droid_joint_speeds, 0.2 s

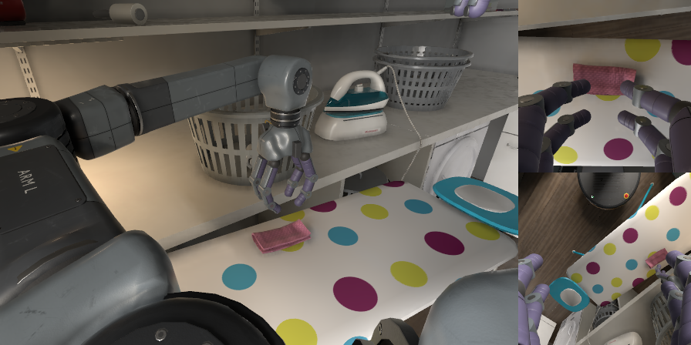R joints 158 28 -107 93 150 -106 -26, 449 -53 465, 0 0 -100, 0 100 0, 151, tips 22 -87 176, 22 87 176, -22 87 176, -22 -87 176. L joints 99 58 -94 92 -85 93 -19, 614 253 76, 0 0 -100, 61 -79 0, 36, tips 22 28 176, 22 -27 176, -22 -28 176, -22 28 176. Torso joints 599. Camera 15 187 464, 86 17 -47, 19 -98 -1

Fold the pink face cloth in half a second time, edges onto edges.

[0.00, 0.00, 0.00, 0.00, 0.00, 0.00, 0.00, 0.00, 0.000, 0.000, 0.000, 0.000, 0.000, 0.000, 0.000, 0.000, 0.000, 0.000, 0.000, 0.000, -0.07, 0.02, -0.02, 0.02, -0.04, -0.08, 0.00, 0.75, 0.000, 0.000, 0.000, 0.000, 0.000, 0.000, 0.000, 0.000, 0.000, 0.000, 0.000, 0.000, 0.000]
